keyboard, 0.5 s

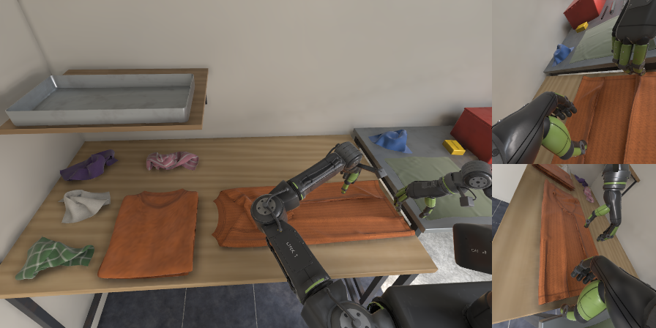R 574 696 582, 5 100 -3, -87 5 49, 55, tips 15 12 124, 21 81 125, 4 81 125, -13 82 121, -28 84 110. L 384 675 684, -1 100 0, -62 -1 -78, 54, tips 15 -12 124, 21 -81 125, 4 -81 126, -13 -82 121, -28 -84 109. Base. Camera 777, 1 65 76, 100 -1 0

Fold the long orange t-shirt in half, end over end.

R> d1 f14 s15 i1 q15 j3 L> d87 f23 w40 e16 j1 x1
